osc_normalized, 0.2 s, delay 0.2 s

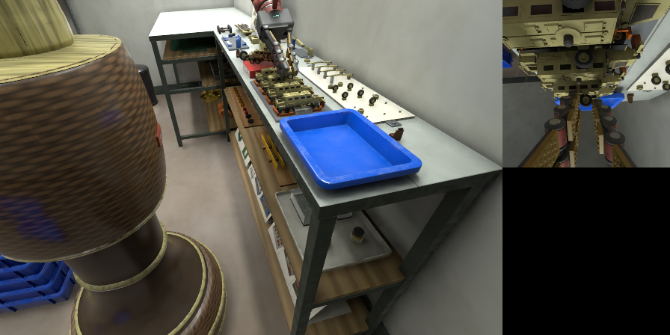R 536 104 857, 0 -85 -52, 100 -1 1, 15. Base. Camera 303 -500 1052, 16 77 -62, 97 -23 -4

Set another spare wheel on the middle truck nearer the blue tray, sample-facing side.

[-0.005, 0.003, -0.080, -0.004, -0.005, 0.007, 0.88, 0.000, 0.000, 0.000]
